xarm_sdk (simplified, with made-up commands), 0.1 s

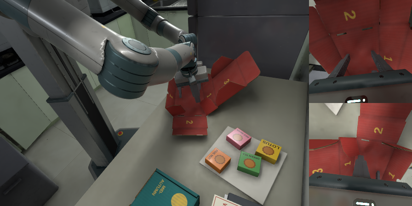R 568 -85 49, 18 12 -98, -98 5 -17, 0. L 532 -10 17, -2 -26 -96, 100 -9 0, 80. Base. Camera 524 -706 585, -19 74 -65, 98 10 -18
right.set_servo_cartesian([567.6, -84.6, 49.0, -169.8, 7.4, -91.4])
right.set_gripper_position(0)
left.set_servo_cartesian([532.1, -9.8, 17.3, 179.9, 15.3, 85.0])
left.set_gripper_position(532)
base.move(0.0, 0.0, 0.0)

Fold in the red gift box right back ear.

right.set_servo_cartesian([535.0, -65.4, 31.6, -178.7, 14.1, -92.1])
right.set_gripper_position(168)
left.set_servo_cartesian([527.3, -5.5, 3.9, 179.8, 14.9, 84.9])
base.move(-0.2, 0.0, 0.0)
